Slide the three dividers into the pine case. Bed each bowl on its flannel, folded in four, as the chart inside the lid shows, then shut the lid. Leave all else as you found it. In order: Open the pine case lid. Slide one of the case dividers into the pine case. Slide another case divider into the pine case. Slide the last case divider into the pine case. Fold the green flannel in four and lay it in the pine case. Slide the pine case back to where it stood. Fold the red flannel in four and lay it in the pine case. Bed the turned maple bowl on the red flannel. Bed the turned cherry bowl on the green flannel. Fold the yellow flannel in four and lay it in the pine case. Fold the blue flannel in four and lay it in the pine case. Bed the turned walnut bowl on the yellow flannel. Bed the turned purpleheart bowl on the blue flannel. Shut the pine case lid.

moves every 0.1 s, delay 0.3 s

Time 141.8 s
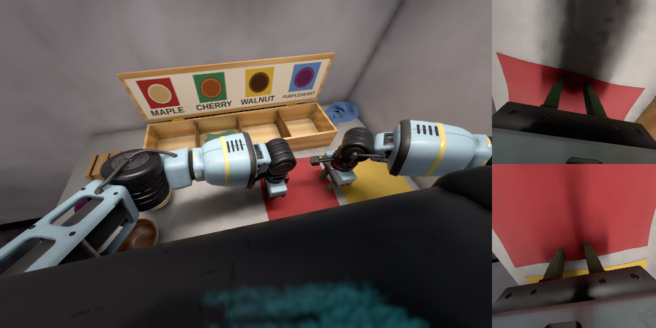C556 R573633322500600500480500598036e633549282 L520634312500600500479500598039e449567287 E488555

R500502500499500500497 Le500497501
hold
R500502500500500500500
hold
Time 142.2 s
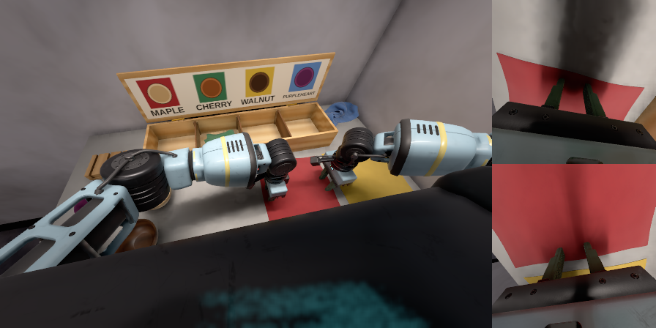C556 R573633322500600500479500598038e633548283 L520634312500600500479500598037e449567287 E488555

hold
L500502501
R500502499499500500490 L500502500499500500490
R500502499499500500490 L500502500499500500490
R500502500500500500490 L500502500500500500490
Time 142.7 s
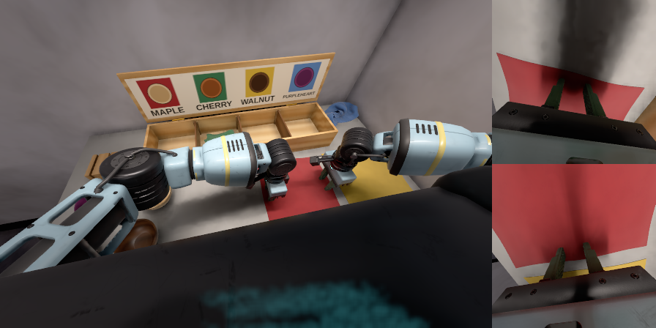C556 R573633322500600500479500598035e633548283 L520634312500600500479500598037e449566288 E488555

R501502500500500500490 L499502500500500500490
R501502499500500500490 L499502500500500500490
R501502499499500500492 L499502500499500500491
R501502500499500500494 L500502500499500500492
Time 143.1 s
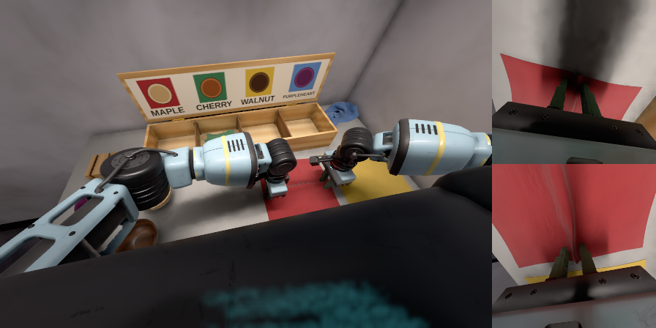C556 R573633322500600500479500598016e633548283 L520634312500600500479500598020e449566288 E488555

L500502500500500500495
hold
R501502500500500500495
hold
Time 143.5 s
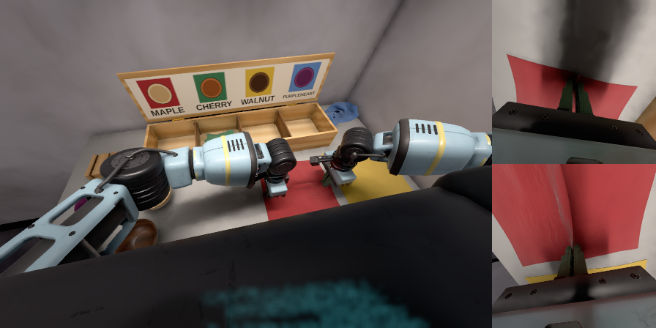C556 R573633322500600500479500598003e633548283 L520634312500600500479500598005e449566288 E488555

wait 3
R501497500 L499497500
R500490500 L500490500
R500481500 L500481500
R500476500 L500475500
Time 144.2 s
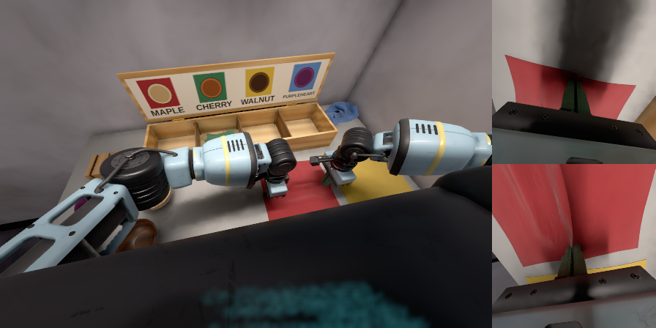C556 R573633322500600500479500598002e633548283 L520634312500600501480499598003e449566288 E488555

R500472500 L499472500
R499470500 L499471500
R498469501 L498470500
R496470501 L496469501
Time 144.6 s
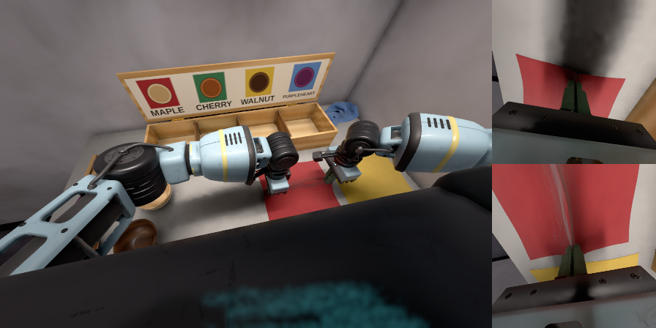C556 R573626322500600500479500598002e634545281 L520627312500600500479500598003e448563289 E488555

R492471502 L492471501e492482504
R486472504 L486472502
R477477506 L477477504
R468483507 L468483507
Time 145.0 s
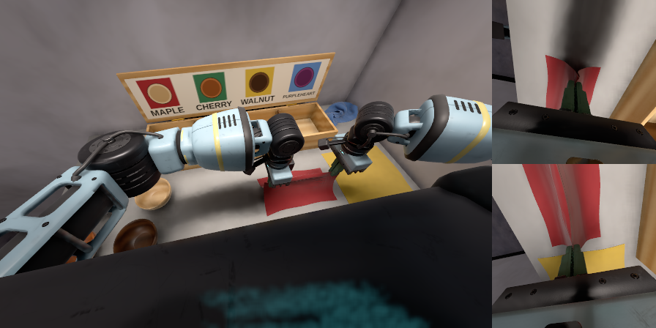C556 R572613322500600500479500598002e635542280 L519613312500600500480500598003e446557290 E488555

R460488509 L460488509
R454493511e468496536 L454493509
R449497511e463496537 L450498509
R447499511e458499536 L447500510
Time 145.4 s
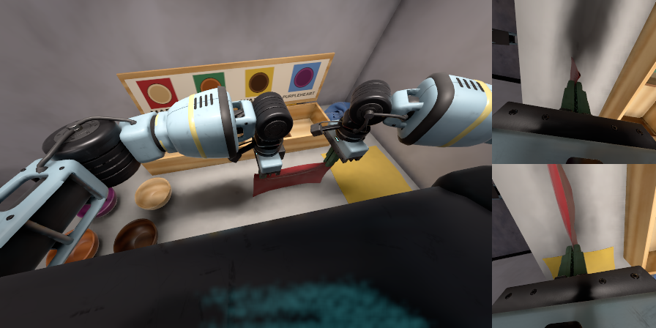C556 R562602324500600500479500598002e630540287 L510603314500600501479500598003e436551292 E488555

R446500510e455501533 L446500510
R447500510e454501529 L447500509
R449500509e454500524 L450500508
R452501508 L453501508
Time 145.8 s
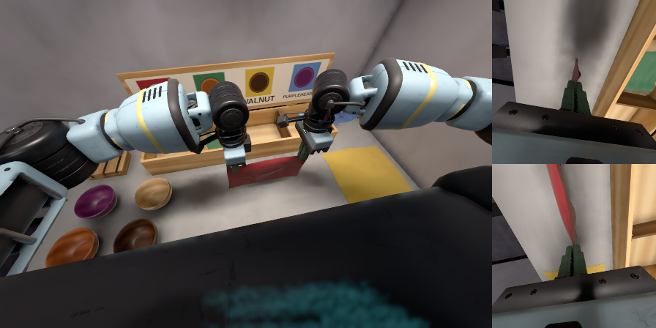C556 R541600328500600499479501598002e614539303 L488601317501600500479500598003e417550288 E488555

R458501508 L458501508
R464502507 L463502507e477496487
R472502506 L472501506
R480502505 L480502506
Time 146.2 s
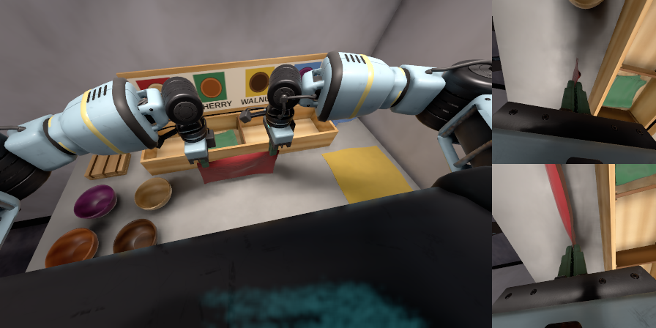C556 R518600332500600499479501598002e593539314 L466600321501600500480500598003e400550281 E488555

R487502504 L487503504
R492503503 L492504503
R497504502
R500503500 L500503500
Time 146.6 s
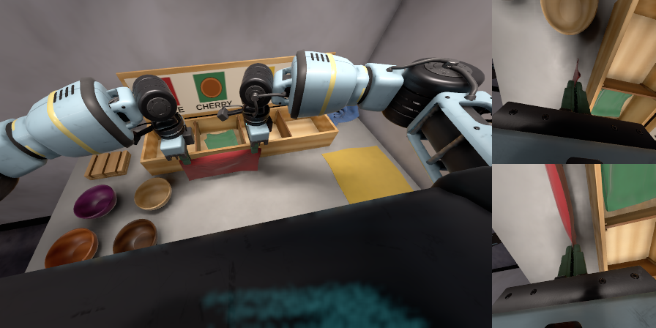C556 R505601334500600499479501598002e581540317 L453601323500600500480500598003e392548276 E489555

R501503497 L501503497
R501505494501500500500 L501505494
R502508489502500500500 L502508489501500500500
R503511484503500501500 L503511484503500501500
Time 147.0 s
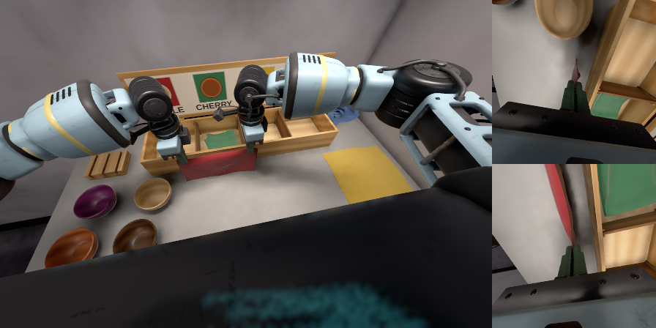C556 R503602335500600500479501598002e578541318 L450602324500600500479500598003e391549275 E488555

R505514478505500501500 L505514478506500501500
R506517473507500501500 L506517473507500501500
R506522469508500502500 L506522469508500502500
R507526467509500502500e507511497 L506526467508500502500
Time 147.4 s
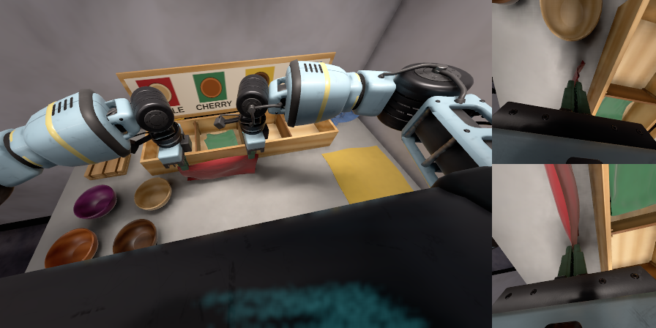C556 R504605330500600502479498598002e580542317 L451606319500600502480498598003e390551273 E488555

R507528467509500502500 L506528467509500501500
R506528469509500502500 L506528469509500501500
R505526471508500502500 L506527471508500502500
R505523474508500502500 L505523474508500502500
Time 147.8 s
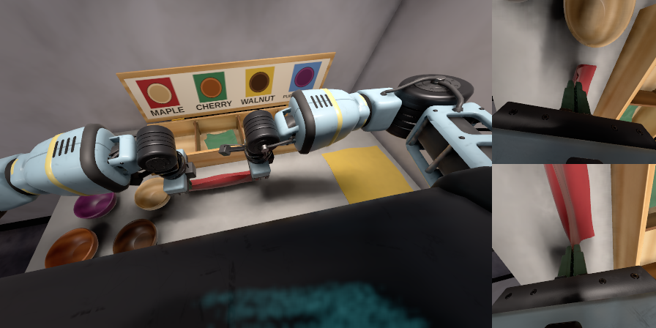C556 R507615317497599515479485597002e584547316 L454616306497599514480485597003e386557268 E488555

R504518480508500501500 L504517480508500501500e502513495
R503513485507500501500 L503513485507500501500
R502508491 L502509491
R501507495501500500500 L501506494501500500500
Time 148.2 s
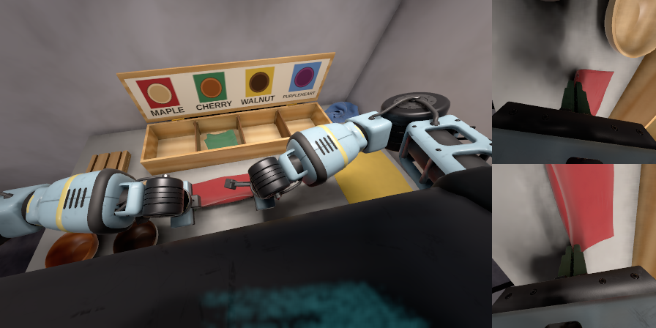C556 R510626305494596527480472594002e584555315 L457627294494596527480472594003e385566264 E488555

R500503498
L500501499
hold
hold
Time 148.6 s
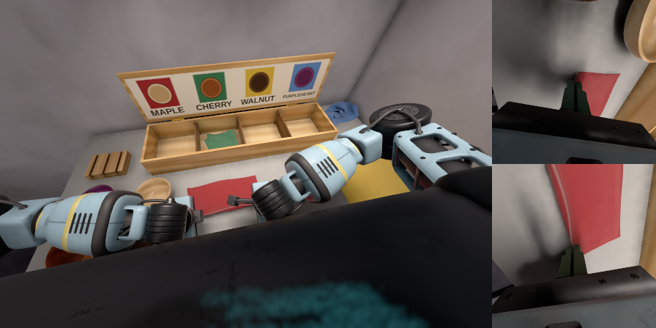C556 R510631300493594533481466592002e582560314 L458631289493594533481466592003e386570263 E488555

hold
R501499498500500500518 L500499499500500500518
R501498496500500500522 L501498496500500500522
R501494493 L501494493
R502489490500500500505 L502489490500500500507
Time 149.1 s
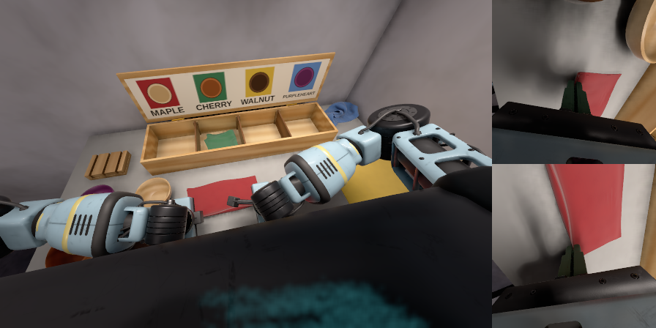C556 R511631300493594533481466592003e582561314 L458632289493594533481466592003e386570263 E488555

R502483490496500499500 L502483490496500500500
R503480492492500498500e503484503 L502480491492499499503
R507485499493500498500 L502485495493496498500
R512492506495500499504 L502493500495493499504
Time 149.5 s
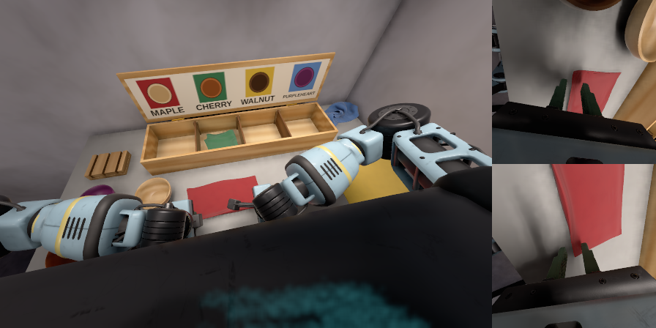C556 R511628296493594532480467592028e582560314 L459628285493594533481467592028e386570263 E488555

R520495513494500499500 L504496502496489499500
R526493518493500499500 L506495503495485498505
R529493518493500499500 L507494502495484498500
R529494517493500499504 L507494503495484498505
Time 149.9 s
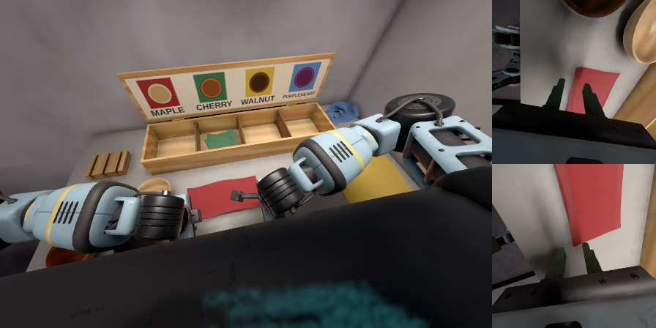C556 R515622297495597523480477595032e586554315 L460623284494597523473476593035e387567265 E488555

R529495516493500498500 L506495503495483498500
R530496515494500498500 L507496503495483498500
R532498512496500499500e529490482 L508498504497484498500e508502506
R534499510497500499500e530491480 L509500505499483498504
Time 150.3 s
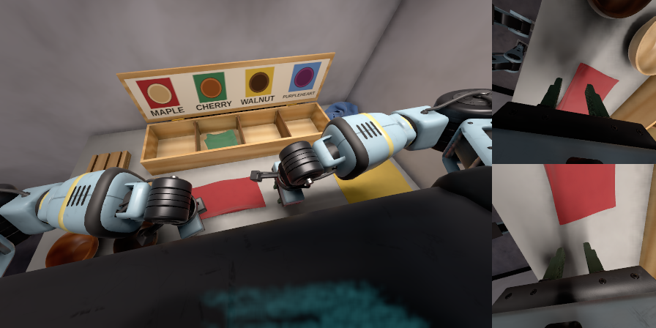C556 R528619305497599512479487597036e603549309 L463620285492599514450484585045e390569268 E488555

R534499509497500499500e528494478 L509501505499483498500
R534500508497500499503e526495477 L509502505499483498500
R534500509497500500500 L509502506499483498500
R534501508497500499504 L510504505499483498504
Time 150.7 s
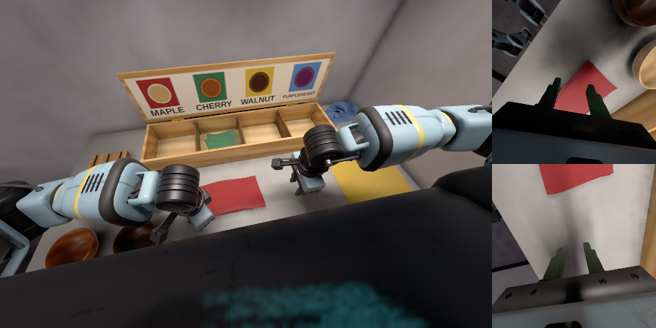C556 R542618310499600506479494598036e616544301 L466619287493599508429489569049e394570270 E488555

R534500508497501499500 L510503506500483498500
R534500507 L510502506500483498500e509501506
R535500506499500500500 L510502505499483498500e509500506
R535500504 L510502505499483498504
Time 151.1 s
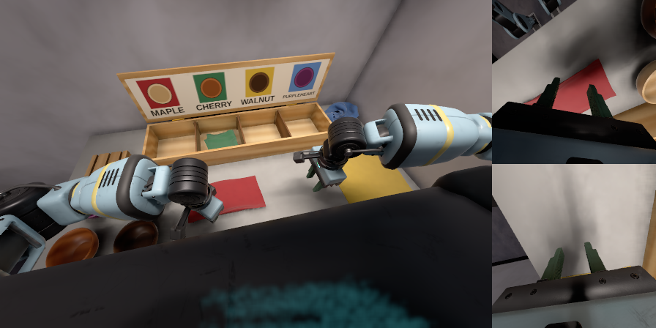C556 R557618314500600501479499598040e627543291 L470621289494600505413493548053e398574271 E488555

R535500504 L510502506499483498500
R535500504 L510503506499483498500
R535500504 L510503506499483499500
R533500504 L510502505500483499504
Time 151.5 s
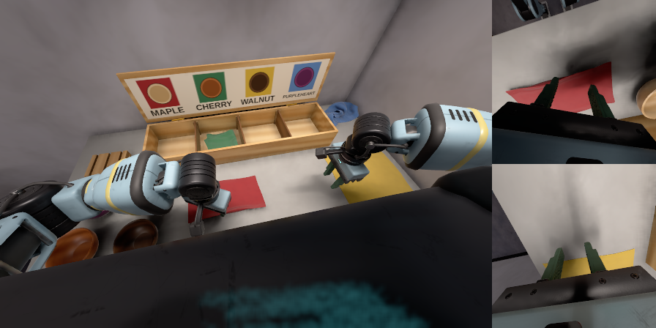C556 R573618317499600500479500598040e636542280 L475621292496600503403496524057e402575273 E488555

R527500503 L510502505500483498500
R519500502 L509503506499484498500
R509500501 L508502505499487498500
R503500501 L506501503500490499500
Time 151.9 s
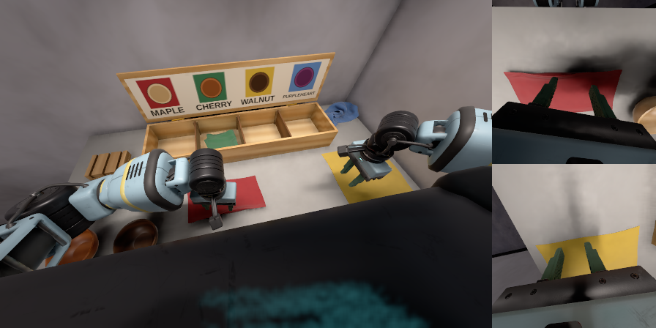C556 R588618319500600500479500598040e641541269 L479623294498600501400498498061e407578274 E488555

hold
R500500500
L500500500
hold
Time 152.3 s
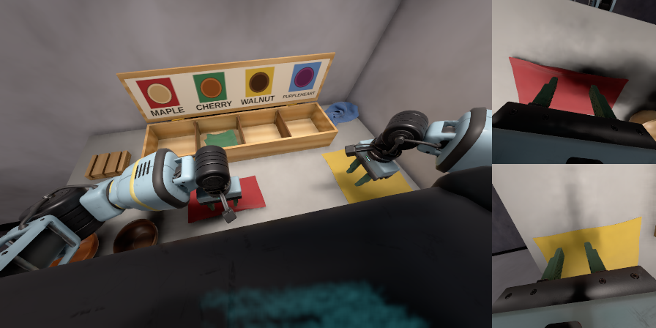C556 R591618319500600500479500598040e643541265 L482623296500600500402500479061e410581274 E488555

L500502500
L502508499500498500500
L503515497500497500500
L504519496
L503519497e501506496
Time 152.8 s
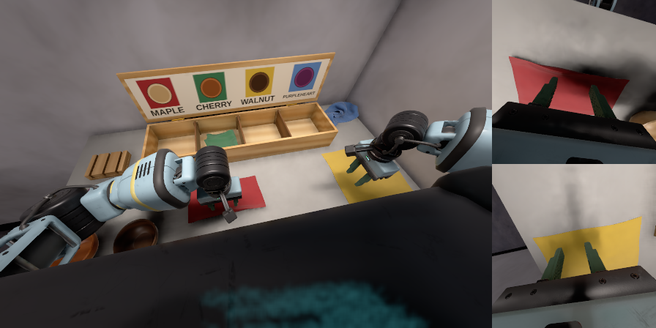C556 R591618319500600500479500598040e643541265 L482624296500600500402500479061e410581274 E488555

L502515498e500503497
L501511498e500503498
L500506499
hold
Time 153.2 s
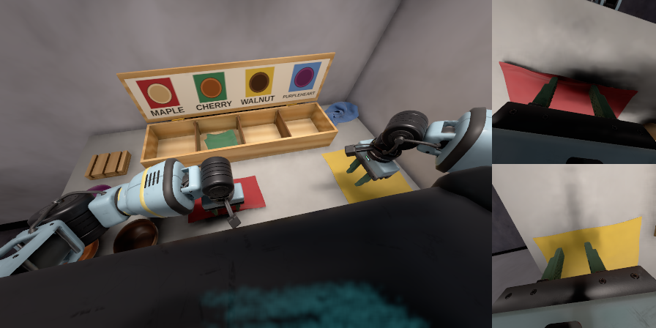C556 R591618319500600500479500598040e643541265 L484632295500600500403500477061e411584272 E488555

hold
hold
L500501500500500500490
L500502500500500500490
L500501500500500499490
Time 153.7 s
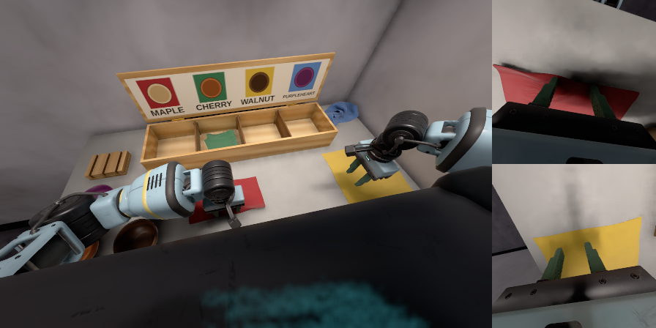C556 R591618319500600500479500598040e643541265 L484634294500600500403500477061e411585271 E488555

hold
hold
hold
L500502500500500500490
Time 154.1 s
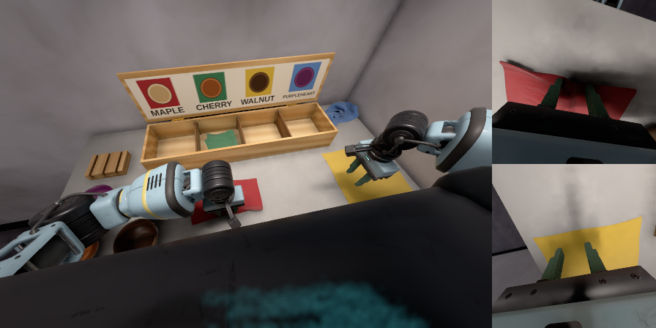C556 R591618319500600500479500598040e643541265 L484634294500600500403500477044e411585271 E488555

L500502500500500500490
L500501500500500500493
hold
L500501500500500500490
hold
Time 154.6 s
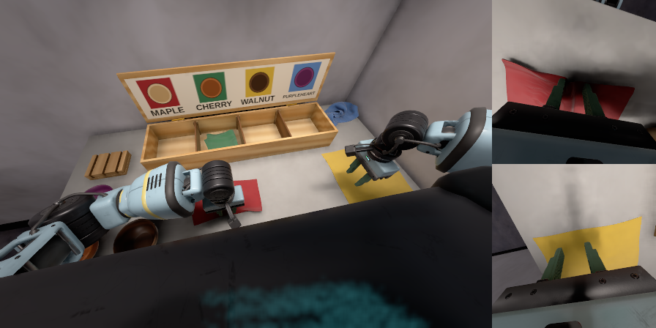C556 R591618319500600500479500598040e643541265 L484634294500600500403500477034e411585271 E488555

L500501500500500500490
L500501500500500499490
L500501500500500499503
hold
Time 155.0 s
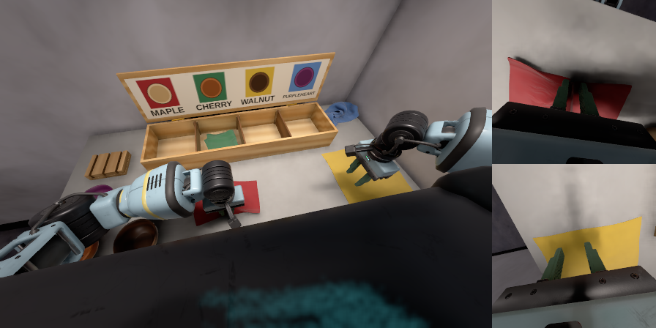C556 R591618319500600500479500598040e643541265 L484634294500600500403500477021e411585271 E488555

hold
hold
hold
hold
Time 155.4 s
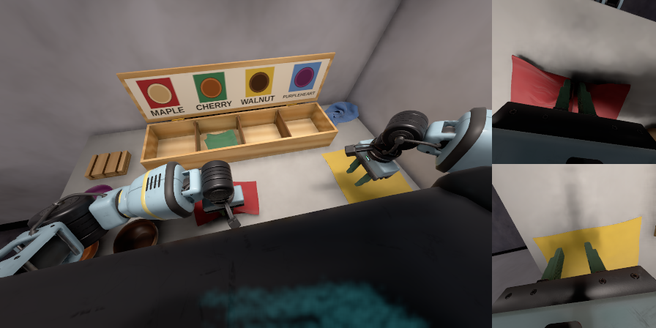C556 R591618319500600500479500598040e643541265 L484634294500600500403501477015e411585271 E488555

L500499500
L500496501500500500515
L500492503
L499491505500500500514
L497493512
L495495521
L495498525
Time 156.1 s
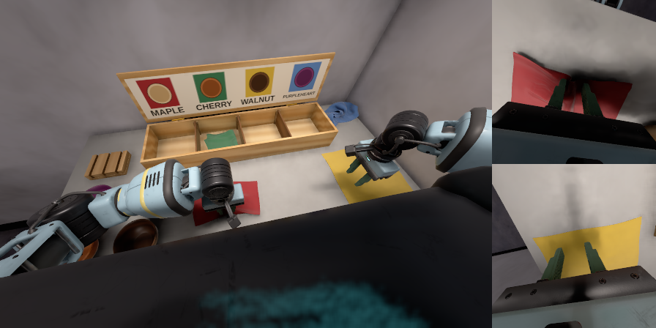C556 R591618319500600500479500598040e643541265 L484632295501600500403501477034e411585272 E488555

L495501524
L497501515
hold
hold
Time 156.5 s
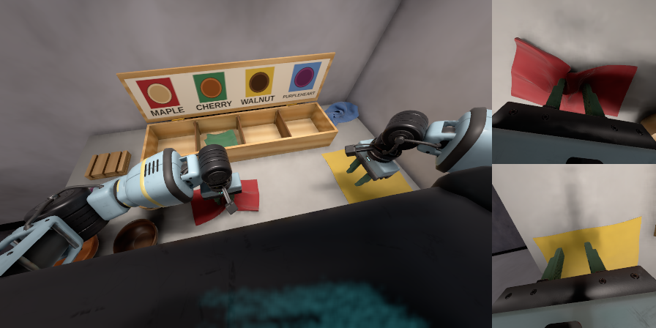C556 R591618319500600500479500598040e643541265 L482630304500600500403500477035e411582274 E488555

hold
hold
hold
R493500499500496500500 L500496499
